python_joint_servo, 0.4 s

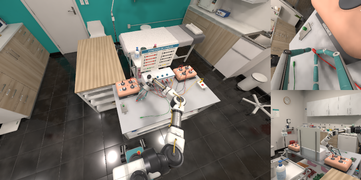R joints 86 43 -84 65 132 -91 83, 610 -189 24, -34 68 -65, 29 -58 -76, 17, tips 0 -26 200, 7 4 200, -8 5 201. Torso joints 264. Base. Camera 146 -28 975, 53 -15 -84, -27 -96 0
arm.servo_j([1.499, 0.753, -1.465, 1.139, 2.310, -1.585, 1.456])
arm.gripper.move(0.017)
arm.move_thumb(0.000, -0.026, 0.200)
arm.move_index(0.007, 0.004, 0.200)
arm.move_middle(-0.008, 0.005, 0.201)
torso.move(0.264)
base.move(0.000, 0.000, 0.000)

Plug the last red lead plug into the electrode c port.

arm.servo_j([1.626, 0.776, -1.491, 1.350, 2.177, -1.526, 1.617])
arm.gripper.move(0.001)
arm.move_index(-0.002, 0.004, 0.198)
arm.move_middle(0.000, 0.003, 0.198)
